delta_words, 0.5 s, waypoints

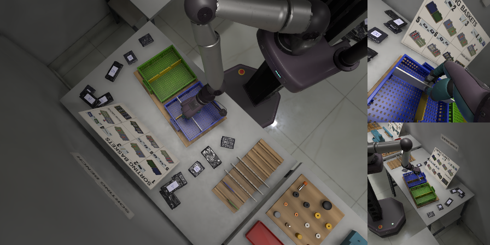R 30 1119 223, -7 100 -1, -83 -6 -55, 0, tips 15 39 124, 23 52 126, 7 53 125, -10 42 56, -22 42 51. Base. Camera 1972, 0 99 16, 100 0 0

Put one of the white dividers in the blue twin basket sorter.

R right 2 down 3 away 2 tipnear 1 cw 1 tipright 1t504518493i498490496m499493496r500501500l501499501 B500500500
